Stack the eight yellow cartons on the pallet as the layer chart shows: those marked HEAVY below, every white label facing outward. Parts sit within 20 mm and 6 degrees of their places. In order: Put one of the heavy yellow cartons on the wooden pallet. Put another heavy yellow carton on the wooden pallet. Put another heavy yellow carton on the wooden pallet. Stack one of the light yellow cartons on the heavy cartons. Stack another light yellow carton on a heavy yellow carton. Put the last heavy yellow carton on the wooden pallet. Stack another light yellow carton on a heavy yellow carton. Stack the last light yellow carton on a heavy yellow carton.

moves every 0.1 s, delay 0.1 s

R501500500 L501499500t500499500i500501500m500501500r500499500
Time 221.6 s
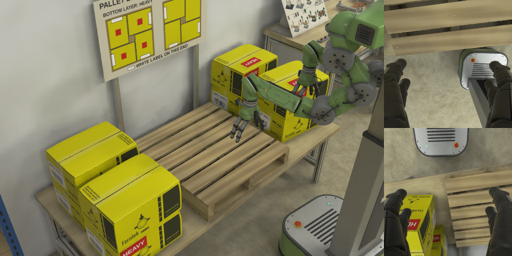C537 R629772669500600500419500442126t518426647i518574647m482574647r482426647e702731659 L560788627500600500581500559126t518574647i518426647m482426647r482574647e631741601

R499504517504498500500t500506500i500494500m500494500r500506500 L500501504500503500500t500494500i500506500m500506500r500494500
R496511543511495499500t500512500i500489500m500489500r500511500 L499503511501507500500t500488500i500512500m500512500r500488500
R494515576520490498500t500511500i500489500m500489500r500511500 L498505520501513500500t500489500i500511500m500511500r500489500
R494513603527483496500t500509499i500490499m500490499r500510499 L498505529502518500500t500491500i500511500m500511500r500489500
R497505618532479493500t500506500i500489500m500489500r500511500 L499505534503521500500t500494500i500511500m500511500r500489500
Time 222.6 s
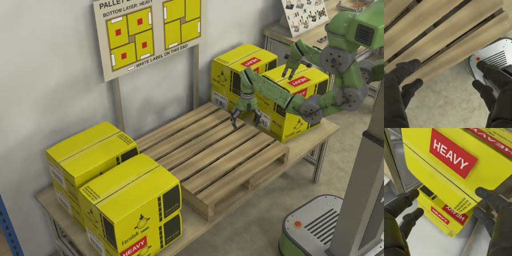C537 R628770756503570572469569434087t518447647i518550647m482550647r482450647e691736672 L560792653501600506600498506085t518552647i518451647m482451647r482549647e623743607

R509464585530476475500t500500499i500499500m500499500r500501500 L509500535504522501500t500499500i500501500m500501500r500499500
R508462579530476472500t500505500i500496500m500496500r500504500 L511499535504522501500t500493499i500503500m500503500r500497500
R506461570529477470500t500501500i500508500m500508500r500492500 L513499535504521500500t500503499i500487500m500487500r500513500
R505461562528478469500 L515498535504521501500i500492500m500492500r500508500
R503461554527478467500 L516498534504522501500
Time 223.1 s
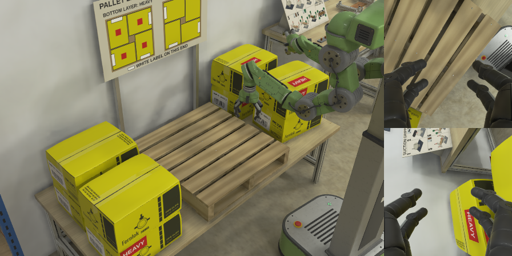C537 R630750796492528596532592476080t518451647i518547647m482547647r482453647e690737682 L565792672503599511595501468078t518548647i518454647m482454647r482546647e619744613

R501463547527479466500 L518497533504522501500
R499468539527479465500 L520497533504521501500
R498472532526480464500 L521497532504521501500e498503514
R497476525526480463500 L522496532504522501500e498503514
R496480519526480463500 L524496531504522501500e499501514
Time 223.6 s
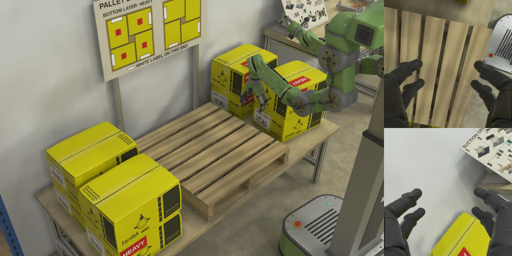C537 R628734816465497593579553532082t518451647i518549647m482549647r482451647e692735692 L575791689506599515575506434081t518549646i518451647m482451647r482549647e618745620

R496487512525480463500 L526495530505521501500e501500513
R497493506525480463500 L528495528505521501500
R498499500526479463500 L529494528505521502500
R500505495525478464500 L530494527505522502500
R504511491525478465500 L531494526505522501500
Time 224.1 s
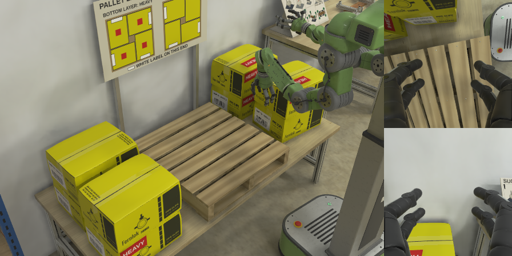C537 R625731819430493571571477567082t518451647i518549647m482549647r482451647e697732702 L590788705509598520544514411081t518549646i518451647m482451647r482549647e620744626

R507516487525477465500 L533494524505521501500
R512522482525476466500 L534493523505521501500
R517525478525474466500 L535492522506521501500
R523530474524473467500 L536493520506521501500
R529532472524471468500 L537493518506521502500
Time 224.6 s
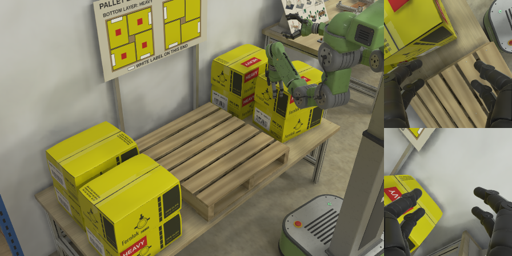C537 R631744809409517538511421560082t518451647i518549647m482549647r482451647e703731709 L608785718515596523507522403081t518549646i518451647m482451647r482549647e623743632

R537534470523469469500 L538492517506521502500
R544534469522468470500 L539491515506521501500
R551535468520467471500 L540491514506521501500
R557535467518465472500 L541492512506521501500
R565531467516463473500 L541491510507521501500
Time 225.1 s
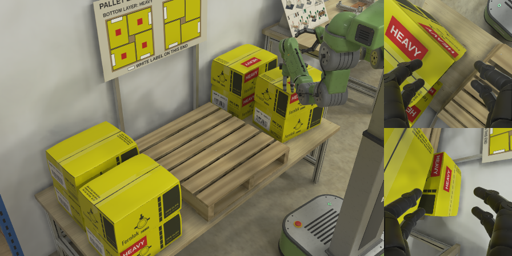C537 R655763793417555503446417513082t518451647i518549647m482549647r482451647e711728714 L628781726521594526470532410081t518549646i518451647m482451647r482549647e627743636

R571528467515461473500 L542490508507521501500
R577522469513460474500 L542490506507521501500
R581518471511459475500 L543490504507521501500
R573511477508463478500 L538491502507518501500
R555503483506469483500e503483504 L530493499506514500500e507504502
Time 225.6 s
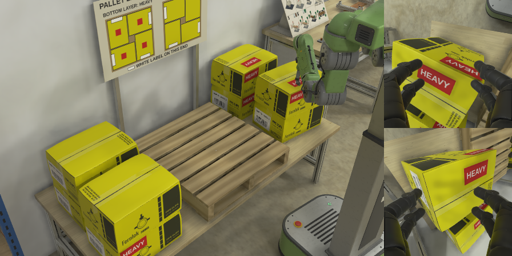C537 R694775779455586475429449452082t518451647i518549647m482549647r482451647e717723717 L650777730528592528440540431081t518549646i518451647m482451647r482549647e633742639

R533499489503480488500 L518495498504509500500e504504501
R513498494501490494500 Le502501501
hold
hold
hold
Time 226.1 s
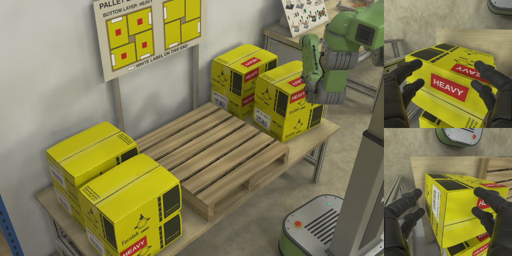C537 R703775776469590471435457438082t518451647i518549647m482549647r482451647e718720717 L655775730530591529434542437081t518549646i518451647m482451647r482549647e634743639

hold
L500499498
R500498496 L500498497
hold
hold
hold
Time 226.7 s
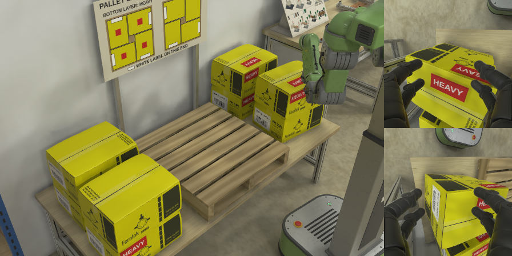C537 R703775776469591471434457438082t518451647i518549647m482549647r482451647e717720717 L655775730530591529434542437081t518549646i518451647m482451647r482549647e634743638

hold
Lt500509500i500508500m500508500r500509500
hold
hold
hold
hold
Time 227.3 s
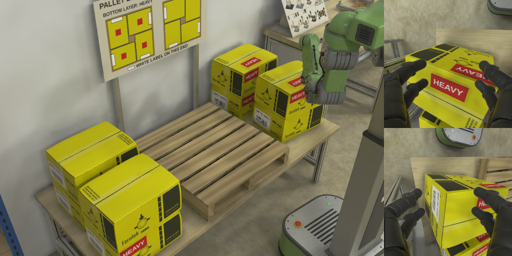C537 R703775776469590471434457438082t518451647i518549647m482549647r482451647e718719717 L655775730530591529434542437083t518558647i518459647m482459647r482557647e634743638

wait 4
Rt500491500i500492500m500492500r500491500
hold
hold
Rt500498499
hold
hold
hold
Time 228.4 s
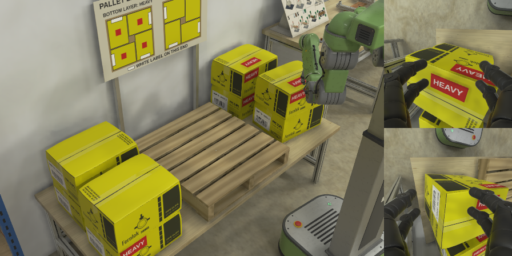C537 R703775776469590471434457438083t518442646i518541647m482541647r482442647e718719717 L655775730530591529434542437083t518558647i518459647m482459647r482557647e634743638

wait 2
B502502499
B510507496
B521515492
B532523488
B541529485
B548534483
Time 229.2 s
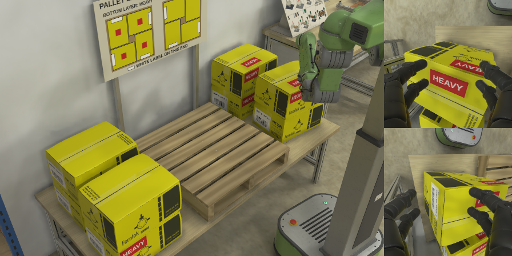C537 R697775778468590472433457439083t518442646i518541647m482541647r482442647e707719720 L648775734531591529433542439083t518558647i518459647m482459647r482557647e621743645

B552537481
B553537480
B552536480
B548533482
B541529484
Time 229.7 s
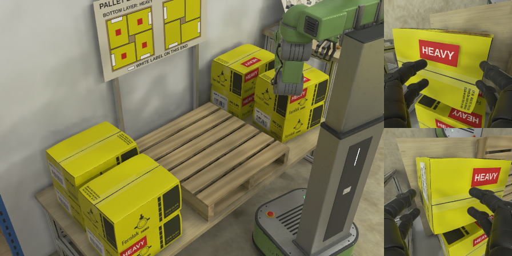C537 R677775789467591474429458444083t518442646i518541647m482541647r482442647e684719730 L624775748533591526429542444083t518558647i518459647m482459647r482557647e593743660

B533523488
B523517492
B512509496
hold
hold
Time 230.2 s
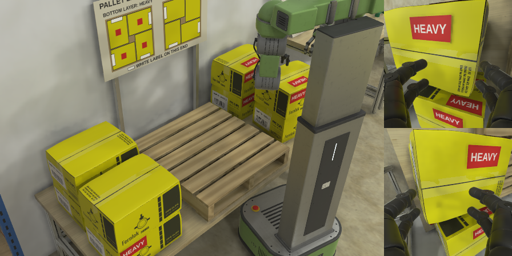C537 R667775795466591475427458446083t518442646i518541647m482541647r482442647e675719734 L614775755534591525427542446083t518558647i518459647m482459647r482557647e582743667

hold
hold
hold
hold
hold
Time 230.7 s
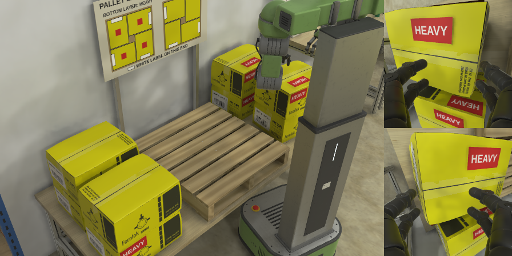C537 R668775794466590475427457446083t518442646i518541647m482541647r482442647e675719734 L615775755534591525427542446083t518558647i518459647m482459647r482557647e583743667

hold
hold
hold
R498514498 L499515499
R497530498e499516501 L497531499e499506498
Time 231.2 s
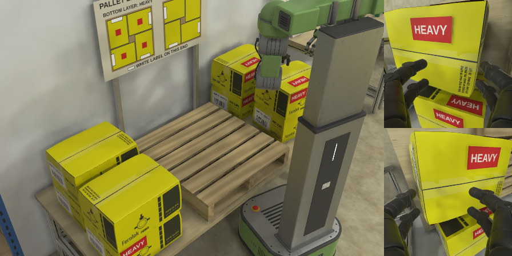C537 R668776794466591475427458446083t518442646i518541647m482541647r482442647e675721734 L615775755534591525427542446083t518558647i518459647m482459647r482557647e582744666

R498541498e499510500 L498541498e498513493
R500540499 L499540498
R500536498 L500536498
R499527497 L501527499
R494517494 L506517503
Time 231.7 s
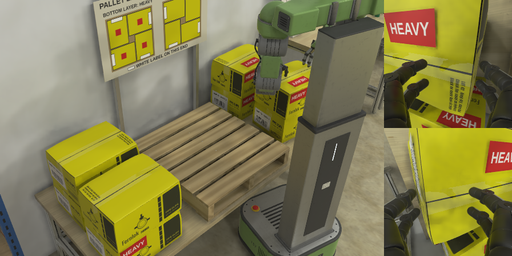C537 R668795794465590474427457447083t518442646i518541647m482541647r482442647e675727735 L614795755534591525427542446083t518558647i518459647m482459647r482557647e582749663

R487508490 L511507507
R484499488 L514499510
R484496487 L517495510r500497501
R483496486t500506502r500509501 L519494512t500495503r500488502
R482496487t500514505r500519503 L519493512t500486505r500480503
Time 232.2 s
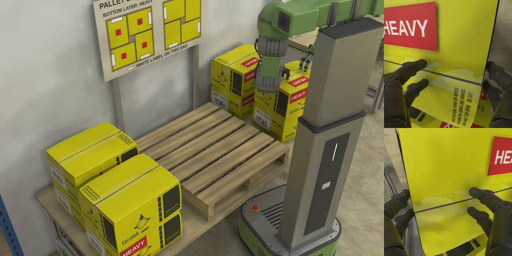C537 R662798790467591476427459446095t518430644i518541647m482541647r482429644e671731728 L619798759532592524426540445095t518570644i518459647m482459647r482570644e585747669

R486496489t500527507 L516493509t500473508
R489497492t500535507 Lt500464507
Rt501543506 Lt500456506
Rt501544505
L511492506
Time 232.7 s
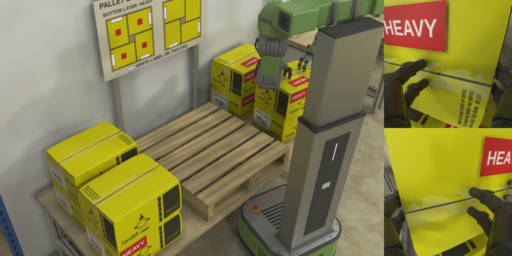C537 R661797788468591476426459446102t519423643i518541647m482541647r482422641e671731727 L621798760530593521425537445101t519576643i518459647m482459647r482576642e586746670

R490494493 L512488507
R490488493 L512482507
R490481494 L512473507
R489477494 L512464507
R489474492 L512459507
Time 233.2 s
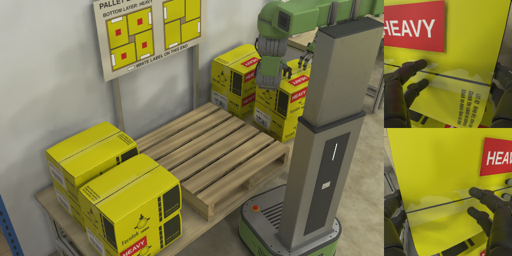C537 R661792789468592476426460446101t519424643i518541647m482541647r482424642e671728726 L621795760531593522425538445100t519575644i518459647m482459647r482575642e585745670

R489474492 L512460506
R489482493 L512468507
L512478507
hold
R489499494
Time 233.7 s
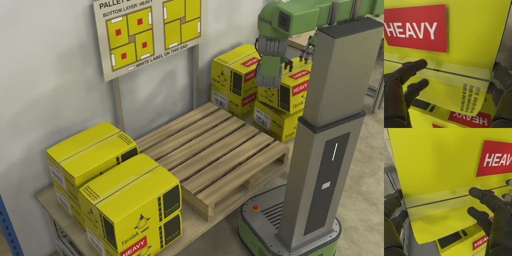C537 R661784788468592476426460446101t520425643i518541647m482541647r482424642e670724726 L621787760531592522425538446100t519575644i518459647m482459647r482575642e586743671

R489500493 L512487507
R488508492 L512494506
R488516492 L511502506
R488519493 L511505506
R488517494 L511503508
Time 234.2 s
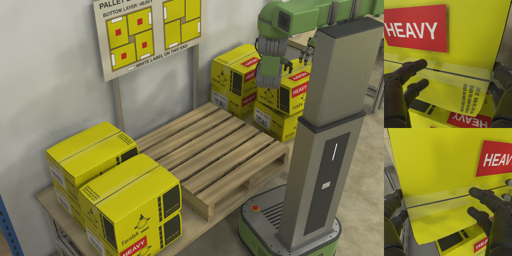C537 R661788788468592476426460445101t520424643i518541647m482541647r482424641e671727726 L621791760531592522425538446100t519575644i518459647m482459647r482575642e585745670

R488514494 L512503507
R489511494 L510502507
R494508498 L505500503
R499506502 L499498499
R504505504 L495499495
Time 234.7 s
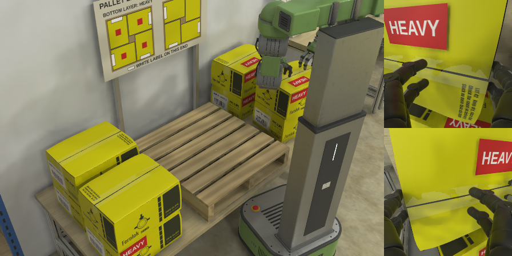C537 R662793789467592477426460445097t520428644i518541647m482541647r482428642e672729728 L620795759530593523425537445095t519570645i518459647m482459647r482570643e585746669

R506506505 L492500494t500468503
R508503507t499529501 L491498493t500476501
R509500507t500522500r500512502 L490495493r500489501
R506498504 L493494495
Rr500504500
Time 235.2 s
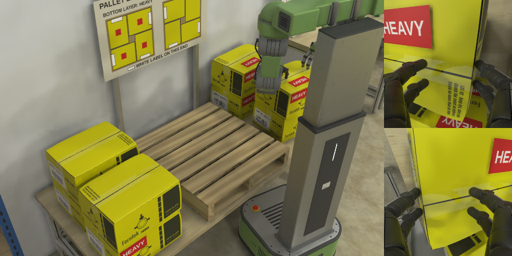C537 R668795794466591475427458446071t520454648i518541647m482541647r482450647e675727734 L614795755533591524427541446072t519547649i518459647m482459647r482549647e582748663

hold
hold
R504505501500501500500 L498505497
R507512503 L496512495501501499500
R500511498 L502512499
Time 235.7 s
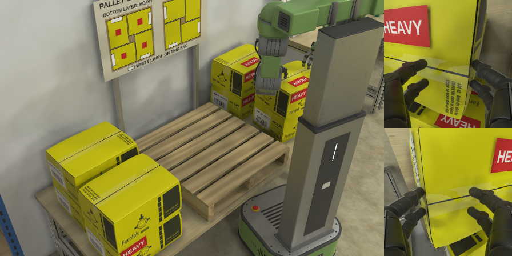C537 R669797795466591475427458447066t520460647i518541647m482541647r482453647e676727736 L613796754534591525427542447067t519542648i518459647m482459647r482547647e581749662

R490506492 L510506506
R484500488 L516499511
R481499485 L519497512
R477499482t499513500 L523495515501499498500
R475498481t499518501 L526493517
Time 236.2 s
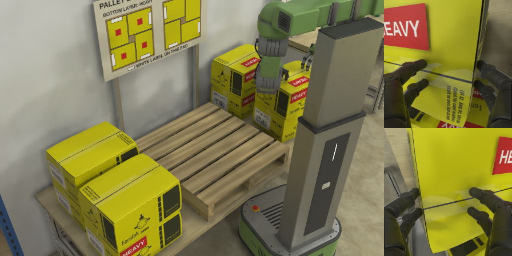C537 R665797792468592477426460446082t520443646i518541647m482541647r482442646e672730730 L617798757532592523425539447082t519557647i518459647m482459647r482557646e584747668

R479500484 L523494514
hold
R487502491
hold
R489502492 L512495506
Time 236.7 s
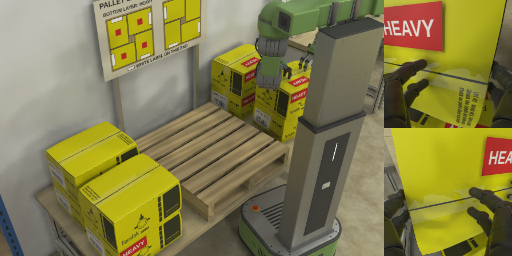C537 R662796789469592477425461446097t519428644i518541647m482541647r482427643e671730727 L620798760530593521425536445097t519572644i518459647m482459647r482572642e586745671

R489498492 L512490506
R489492492 L512485506
R489484492 L512476506
R490477493 L512468506
R490472493 L512460506
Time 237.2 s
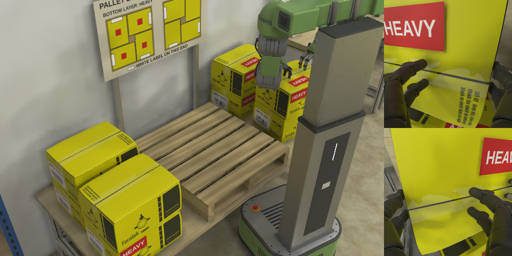C537 R662792789468592476426460446098t519427643i518541647m482541647r482427642e671728727 L621795760531593521425538446098t519573644i518459647m482459647r482574642e585745670

R490473492 L511459506
R490481493 L511468506
hold
R489499494
L511486507
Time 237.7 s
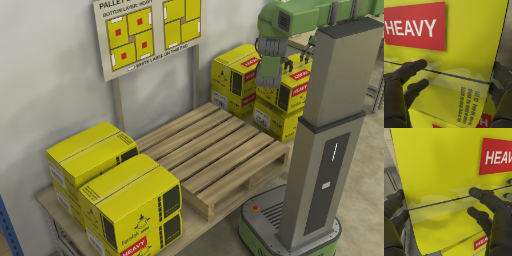C537 R662784789468592476426460446098t519427644i518541647m482541647r482427642e671723727 L621787759532592522425539446099t519574643i518459647m482459647r482574642e585743670

R487499492 L509485505
R478497483e493507490 L500484496
R467497474e488509480 L490484486e498501497
R457497466 L479484478e489510482
R452496462 L474484474
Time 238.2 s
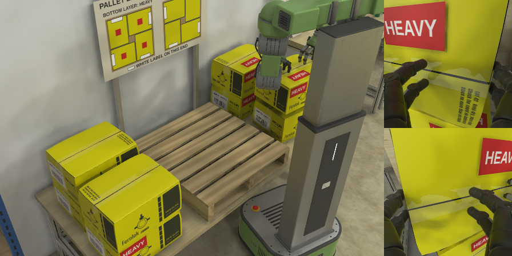C537 R656784784469592476425461446099t519427643i518541647m482541647r482426642e667726719 L615786755532592522425539446099t519574643i518459647m482459647r482574642e582746664

R449496459 L471486472
R448496459 L470485472
R448497458 L469485471
R448496458 L469486471
R447495458e491507470 L469487471
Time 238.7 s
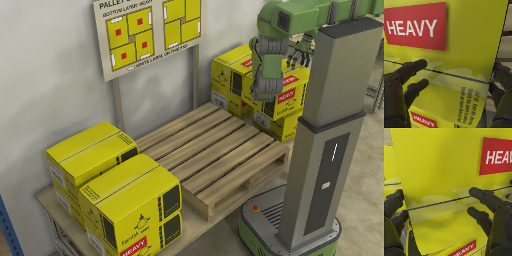C537 R636783766469592476425461446098t519427643i518541647m482541647r482426642e661728702 L595784737532592523426540446099t519574643i518459647m482459647r482574642e576750646

R447495458e493511472 L469487470
R447495458e495512474 L468487471
R447494458e496509476 L468488471
R448494457498501505500 L468489471
R450494456498503505500 L469489472502502498500
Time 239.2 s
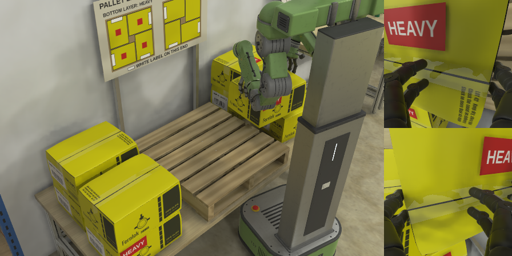C537 R614781748469592477425461446099t519426643i518541647m482541647r482426642e659733689 L574783718533592523426540446100t519575643i518459647m482459647r482575642e575750633

R459496455499508505500e506509473 L473491479502508498500
R470497455499514504500e513512467 L480493487503514497500
R482498458498518505500e519509464 L489495497503517497500
R489497462498520505500e521505465 L497495503502518498500
R491497465499520505500e523507467 L502496505502519498500e491488516
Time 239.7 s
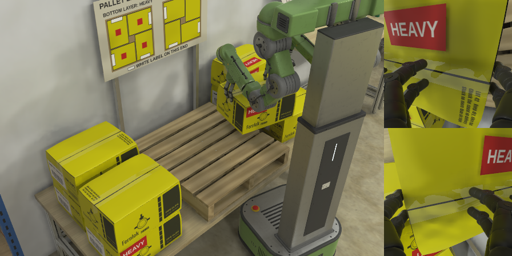C537 R604782729465592483416462462099t519426643i518541647m482541647r482426642e666737672 L558783708537591516417541462100t519575643i518459647m482459647r482576641e573747635

R490497466499520505500e524508470 L503497505502519497500e492486514
R488496466499520505500e526508474 L504497504502519497500e492486514
R487496467500520505500e529507480 L506498504502519497500e493487513
R485495468500520505500e531506486 L507498503501518498500e494487512
R484494469500520505500e532504495 L508499503501518497500e495487512
